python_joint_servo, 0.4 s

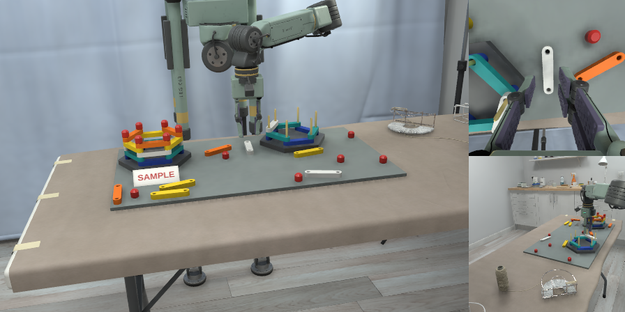R joints -68 108 83 128 72 85 -52, 595 12 72, 0 0 -100, -14 -99 0, 33. Torso joints 549. Base. Camera 1828 -242 470, -92 16 -36, 18 98 -4
arm.servo_j([-1.191, 1.881, 1.451, 2.229, 1.251, 1.480, -0.905])
arm.gripper.move(0.033)
torso.move(0.549)
base.move(0.000, 0.000, 0.000)

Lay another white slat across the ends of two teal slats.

arm.servo_j([-1.182, 1.871, 1.491, 2.240, 1.285, 1.449, -0.956])
